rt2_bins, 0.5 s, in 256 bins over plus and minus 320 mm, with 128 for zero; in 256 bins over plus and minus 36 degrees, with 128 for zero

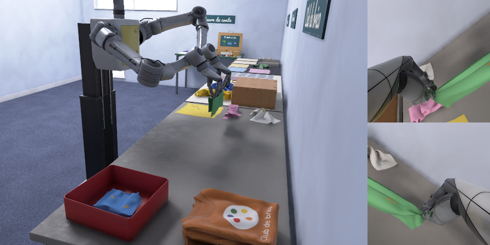R 643 -52 209, 1 0 -100, 100 -2 1, 0, tips 17 43 135, 27 55 136, 6 57 136, -11 51 131. L 647 189 209, 1 0 -100, -100 1 -1, 0, tips 17 -40 134, 26 -52 135, 4 -51 135, -11 -51 131. Base. Camera 957 -1586 586, -28 90 -33, 95 31 3

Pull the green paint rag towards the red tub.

0 128 128 128 128 128 128 255 128 128 128 128 128 128 128 128 128 128 128 128 128 128 128 128 128 128 255 128 128 128 128 128 128 128 128 128 128 128 128 125 116 128
